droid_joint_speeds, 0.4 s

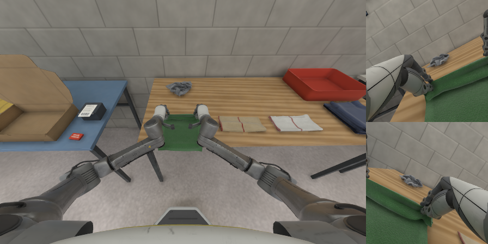R joints 26 25 -48 97 -27 -54 78, 702 -86 56, 55 14 -82, 84 -5 55, 2, tips 16 37 135, 26 52 135, 10 57 139, -11 52 131. L joints 28 30 -52 99 -26 -56 83, 697 105 56, 55 -13 -83, -84 -6 -55, 0, tips 17 -39 135, 26 -56 136, 2 -56 136, -12 -51 132. Torso joints 727. Base. Head 0 49. Camera 133 0 623, 66 0 -75, 0 -100 0

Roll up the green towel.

[-0.05, -0.02, 0.01, -0.03, -0.19, 0.07, 0.07, 1.00, 0.000, 0.000, 0.000, 0.000, 0.000, 0.000, 0.000, 0.000, 0.000, 0.000, 0.000, 0.000, -0.06, -0.02, 0.02, -0.03, -0.21, 0.07, 0.09, 1.00, 0.000, 0.000, 0.000, 0.000, 0.000, 0.000, 0.000, 0.000, 0.000, 0.000, 0.000, 0.000, 0.000, 0.000, 0.000, 0.000, 0.00, 0.00]
